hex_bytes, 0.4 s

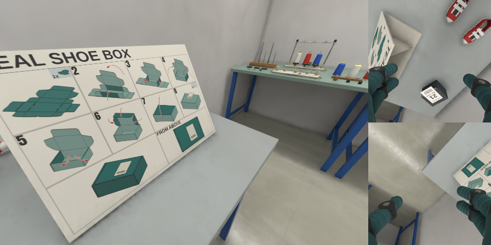R 254 -127 232, 0 98 21, -100 0 1, 79, tips 0 -48 146, 12 47 147, -12 47 146. L -347 -51 236, 2 99 14, -96 -2 29, 96, tips 0 59 146, 12 -54 147, -12 -54 147. Base. Head 0 32. Camera 1061, 0 52 85, 100 0 0

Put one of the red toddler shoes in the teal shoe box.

800800800800800800607800800800800800800800800800944B33AA384F884A8F523800801802800816800800809800800800800800800
